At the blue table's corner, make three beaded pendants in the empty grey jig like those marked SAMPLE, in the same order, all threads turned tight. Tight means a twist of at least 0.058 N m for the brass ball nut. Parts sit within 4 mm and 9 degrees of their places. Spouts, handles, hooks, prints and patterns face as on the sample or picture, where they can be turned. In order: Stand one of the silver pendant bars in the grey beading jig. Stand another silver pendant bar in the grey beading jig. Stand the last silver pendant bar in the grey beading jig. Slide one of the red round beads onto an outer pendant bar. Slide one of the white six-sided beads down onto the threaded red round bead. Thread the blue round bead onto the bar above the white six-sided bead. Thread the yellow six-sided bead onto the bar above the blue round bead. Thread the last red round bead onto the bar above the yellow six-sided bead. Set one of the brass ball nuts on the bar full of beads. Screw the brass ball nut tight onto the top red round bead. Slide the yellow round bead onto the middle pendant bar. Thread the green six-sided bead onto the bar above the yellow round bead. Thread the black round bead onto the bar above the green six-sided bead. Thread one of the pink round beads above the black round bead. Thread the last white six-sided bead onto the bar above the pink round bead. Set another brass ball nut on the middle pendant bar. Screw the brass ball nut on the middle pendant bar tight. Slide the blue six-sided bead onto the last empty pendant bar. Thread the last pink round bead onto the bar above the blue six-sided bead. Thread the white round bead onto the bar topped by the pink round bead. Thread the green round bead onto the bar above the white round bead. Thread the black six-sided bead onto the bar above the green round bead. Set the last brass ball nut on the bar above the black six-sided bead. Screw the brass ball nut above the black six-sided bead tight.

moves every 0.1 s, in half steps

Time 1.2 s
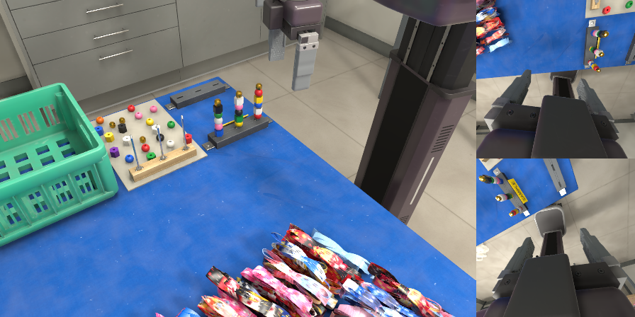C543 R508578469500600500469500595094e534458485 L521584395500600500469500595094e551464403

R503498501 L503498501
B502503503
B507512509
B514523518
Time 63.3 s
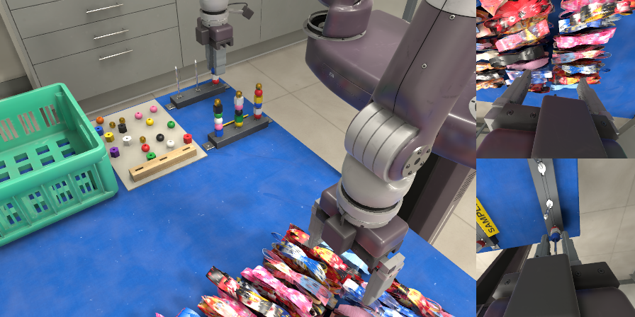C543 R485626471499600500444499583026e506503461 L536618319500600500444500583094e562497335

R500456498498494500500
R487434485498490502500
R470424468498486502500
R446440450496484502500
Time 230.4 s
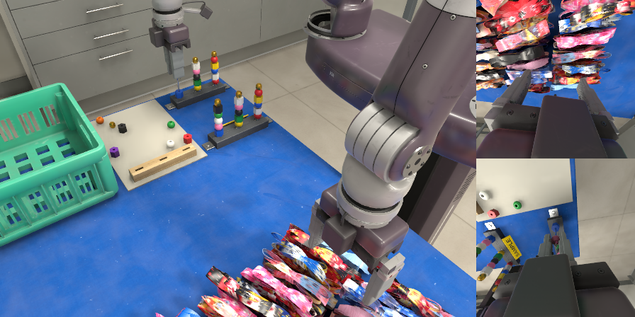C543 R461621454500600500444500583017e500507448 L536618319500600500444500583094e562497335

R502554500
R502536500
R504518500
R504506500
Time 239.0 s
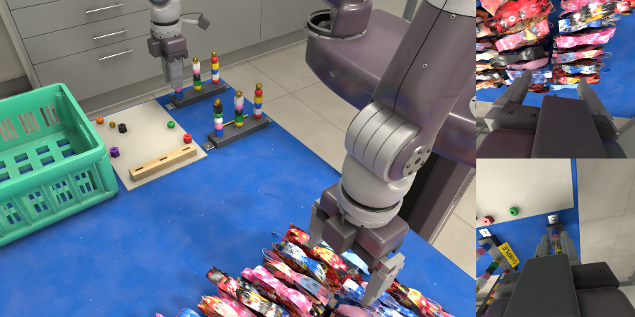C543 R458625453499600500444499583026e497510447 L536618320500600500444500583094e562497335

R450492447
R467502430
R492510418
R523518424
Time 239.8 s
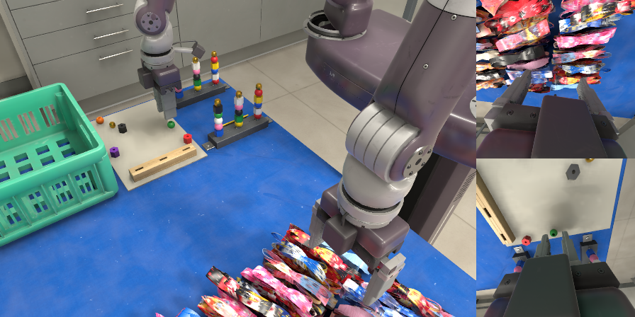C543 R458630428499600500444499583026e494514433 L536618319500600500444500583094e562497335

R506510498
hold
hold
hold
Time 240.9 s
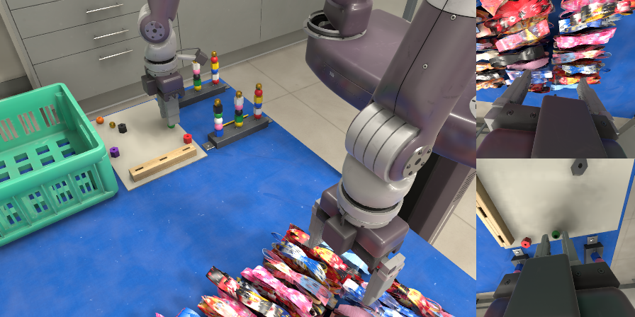C543 R459635428499600500444500583026e492516432 L536618319500600500444500583094e562497335

R502522500
R502516500
R502510502
hold
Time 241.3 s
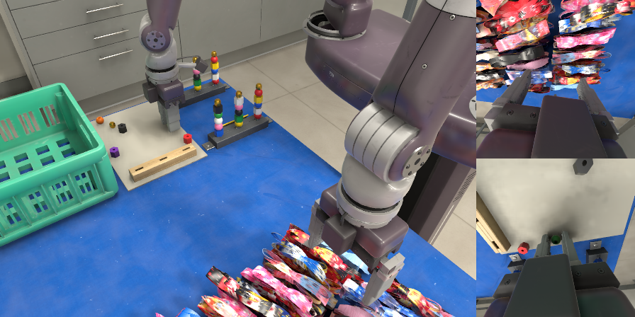C543 R459639428499600500444500583026e491520432 L536618319500600500444500583094e562497335

hold
R502498500500500500474
hold
hold
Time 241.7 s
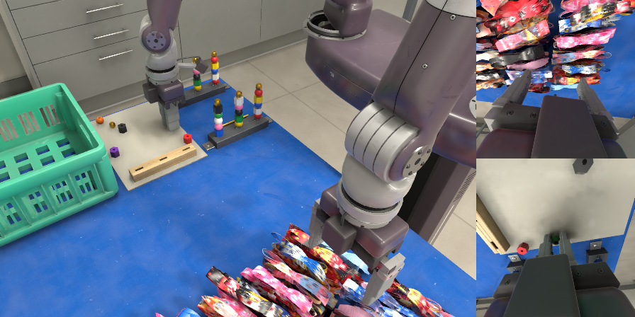C543 R459639428500600500444500583018e491520432 L536618319500600500444500583094e562497335

hold
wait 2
R502482506
R503464514
R506444532
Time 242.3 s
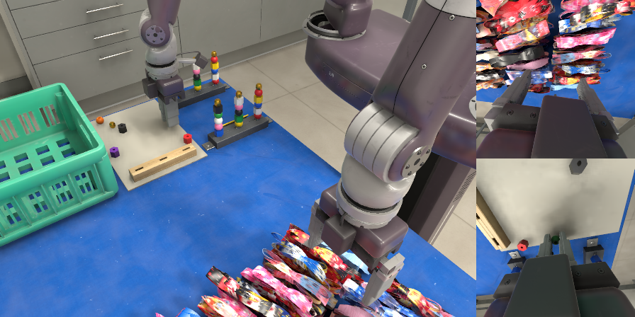C543 R459635430499600500444500583018e492517433 L536618319500600500444500583094e562497335

R508428550
R506422560
R507422564
R509426566
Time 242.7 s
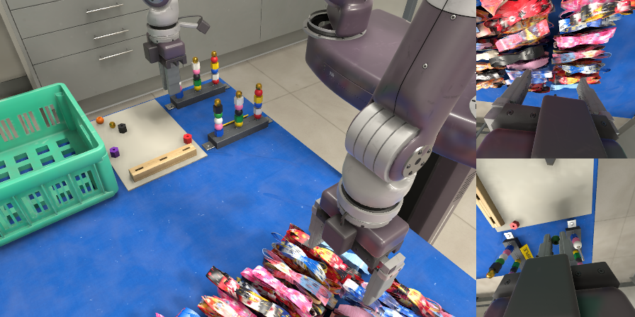C543 R460619442499600499444500583018e500505441 L536618319500600500444500583094e562497335

R509432566
R506452556
R507476540
R504494522
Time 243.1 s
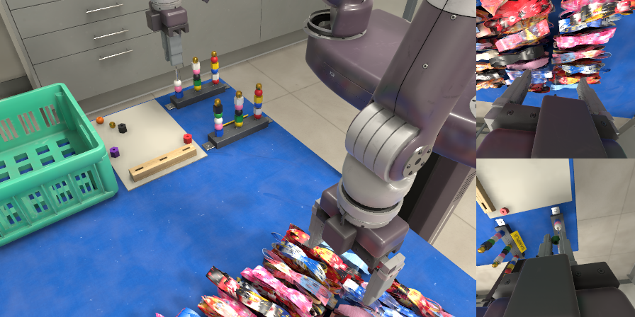C543 R461609454499600500444500583018e506499446 L536618319500600500444500583094e562498335

R503504508
R502506500
hold
hold
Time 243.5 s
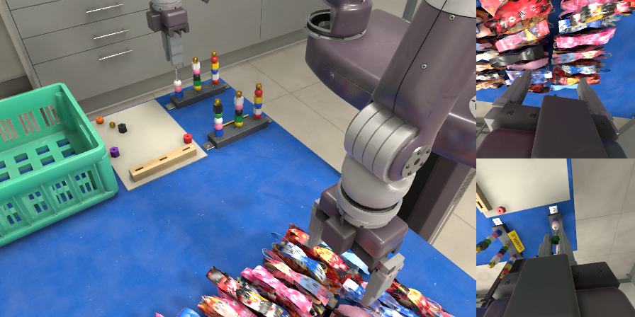C543 R461610454500600500444500583018e505500447 L536618319500600500444500583094e562497335

hold
hold
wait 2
R502506502
R502514502
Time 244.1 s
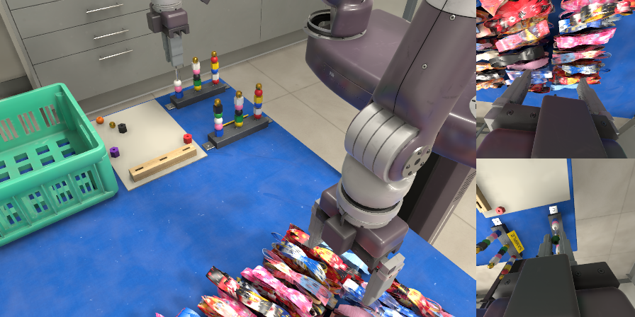C543 R461611455500600500444500583018e505500447 L536618319500600500444500583094e562497335

R502516502
R502516500
R504520500
R504524500
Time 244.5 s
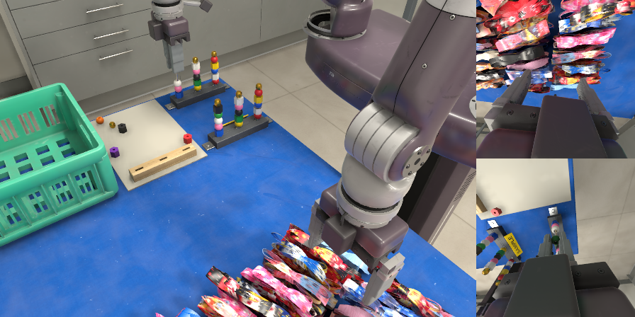C543 R461616455500600500444500583018e503503447 L536618319500600500444500583094e562497335

R502528500
R502530500
R502522500
R502512500
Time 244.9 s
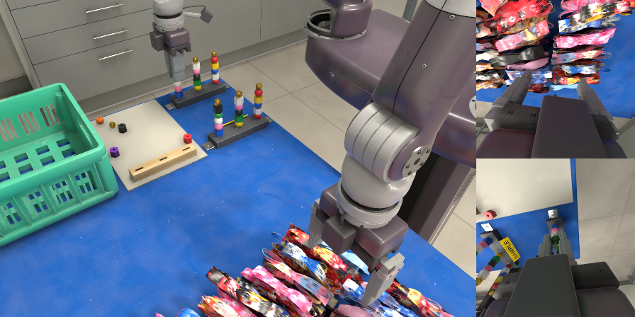C543 R461622455500600500444500583018e500507448 L536618319500600500444500583094e562497335

hold
R504498500500500502510
R504498500500500500509
R502498500
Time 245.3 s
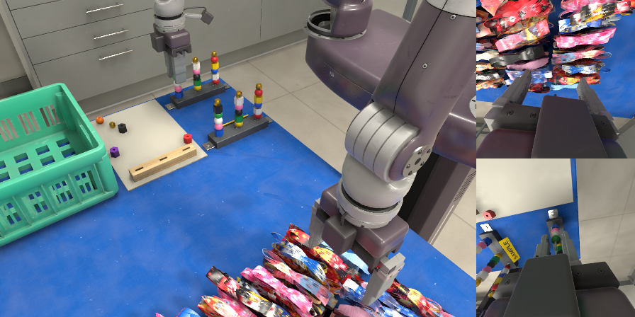C543 R461622455500600500444500583027e499507448 L536618319500600500444500583094e562497335

hold
hold
hold
R498484494500504502500
R489472487500512502500
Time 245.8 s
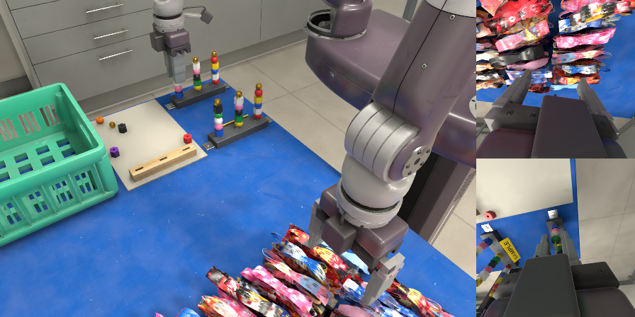C543 R460621454499600500445499584027e500506448 L536618320500600500444500583094e562497335

R468472466500524500500
R446480446500532500500
R437494436500536500500
R435506434498536500500
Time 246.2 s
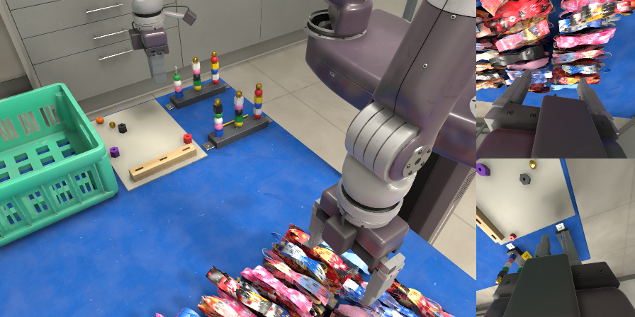C543 R450617444499600501465499594027e496507441 L536618319500600500444500583094e562497335

R433516435498536500500
R437526434500536500500
R442538440500536502500
R450544447498536502500
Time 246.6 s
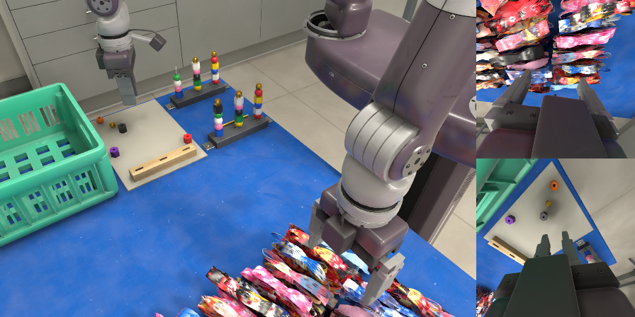C543 R435623430500600501493499600027e486518434 L536618319500600500444500583094e562497335

R467542464498536502500
R483536483500534502500
R496524494500524502500
R502512500498512502500
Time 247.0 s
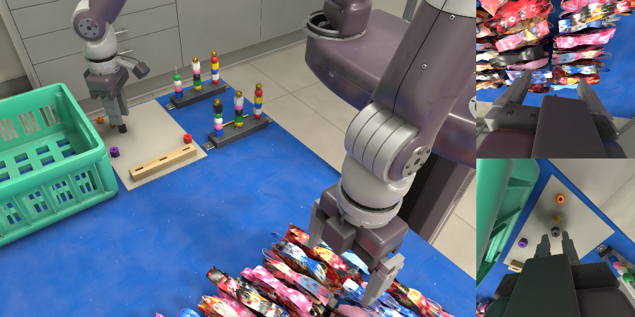C543 R430631424500600501517499599027e481527431 L536618319500600500444500583094e562497335

R502504500
hold
hold
hold
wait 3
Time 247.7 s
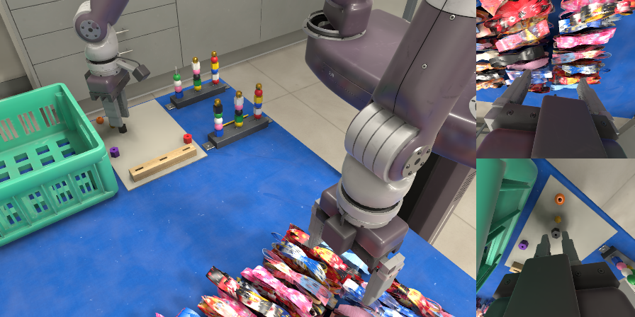C543 R430632424500600500518500598027e481527431 L536618319500600500444500583094e562497335

R502510502
R502522502
R502524500
R502522500
